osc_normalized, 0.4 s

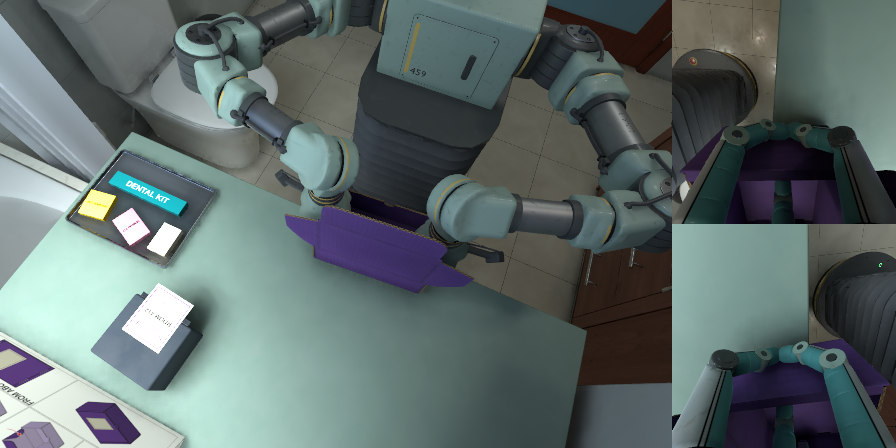R 485 -102 24, 0 0 -100, -79 62 0, 5, tips 0 -12 141, 8 -3 139, -10 6 140. L 477 114 25, 0 6 -100, 84 54 4, 5, tips 0 12 143, 6 2 139, -11 -8 141. Base. Camera 770 7 745, -38 -11 -92, -38 93 4

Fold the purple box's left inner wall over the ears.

[-0.002, 0.002, 0.002, 0.000, 0.000, 0.000, 0.89, 0.000, 0.000, 0.000, 0.000, 0.006, 0.000, -0.001, -0.001, 0.000, -0.003, 0.001, -0.015, -0.024, -0.007, 0.000, 0.96, 0.000, 0.000, 0.000, 0.000, 0.000, 0.000, 0.000, 0.000, 0.000, 0.000, 0.000, 0.000]
